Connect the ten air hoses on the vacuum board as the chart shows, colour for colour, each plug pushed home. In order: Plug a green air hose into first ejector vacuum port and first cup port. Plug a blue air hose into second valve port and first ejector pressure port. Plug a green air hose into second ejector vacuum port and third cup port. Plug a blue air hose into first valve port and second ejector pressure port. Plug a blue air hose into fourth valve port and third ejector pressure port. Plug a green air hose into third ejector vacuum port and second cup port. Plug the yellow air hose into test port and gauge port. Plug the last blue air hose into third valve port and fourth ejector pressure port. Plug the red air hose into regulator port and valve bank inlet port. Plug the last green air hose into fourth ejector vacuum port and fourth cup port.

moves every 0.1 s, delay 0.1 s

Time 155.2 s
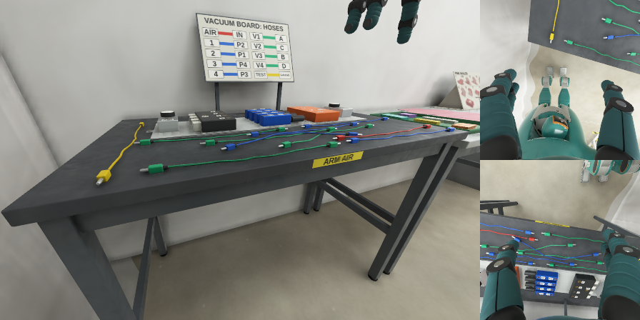C524 R556481329500600500415500447126t500425646i512574647m488574647e617457302 L461466302500600500585500552126t500575645i512426647m488426647e411428251 E468524

hold
R500496500 L500496499
R501488499501500501500e502487496 L501487499501500501500e502493499
R501478498e504473492 L502476498e505484497
R501472498501500501500e504465491 L502469498502500501500e508477494
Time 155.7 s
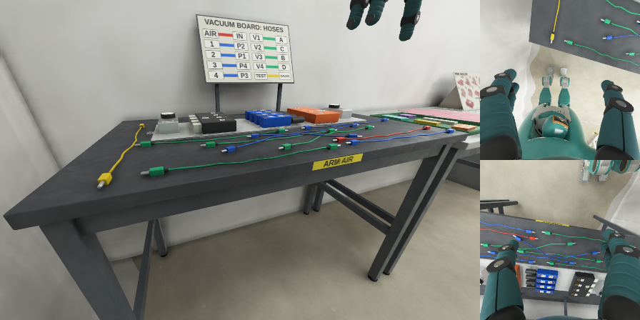C524 R556480328499600502415500447126t500425646i512574647m488574647e618456300 L462464301499600501585500552126t500575645i512426647m488426647e413429249 E468524

R500471499501500500500e503461490 L500471498e509478493
R499474500e504457487 L501474499e510477491
R500479499500500500500e505450481 L500479500e511478490
R500483500499500500500e504438474 L499484501e512480489
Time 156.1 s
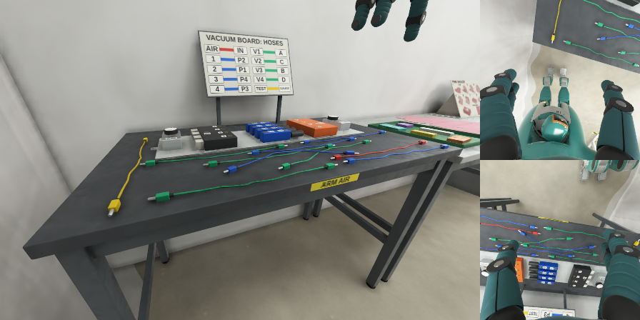C524 R557481326499600503415501447126t500425646i512574647m488574647e620450293 L463465299499600502585500552126t500575645i512426647m488426647e418432245 E468524

R499490501e494413462 L498492502499500499500e512486489
R498499503498500499500e486423466 L497503503498500499500e509496495
R499504503e488462484 L497506503498500499500
hold
